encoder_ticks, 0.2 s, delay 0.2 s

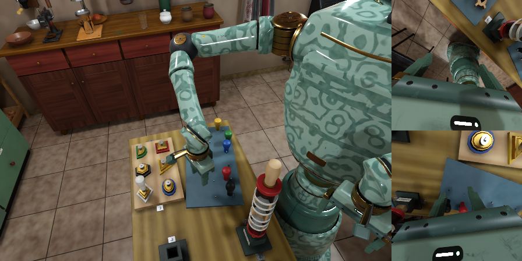R joints 88 48 -113 109 97 -77 92, 413 -238 127, 0 0 -100, -10 -99 0, 50. L joints 91 45 -104 143 103 -99 130, 282 157 220, 4 0 -100, 0 -100 0, 110. Torso joints 381. Base. Camera 687 140 810, -42 -58 -70, -78 63 -6
3055,2600,758,3285,3155,1173,3095,50,3078,2560,863,3670,3215,920,3524,110,381,0,0,2048

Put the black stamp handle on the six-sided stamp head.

3020,2551,733,3391,3061,1166,2864,50,3073,2559,862,3667,3210,921,3522,110,383,0,0,2048
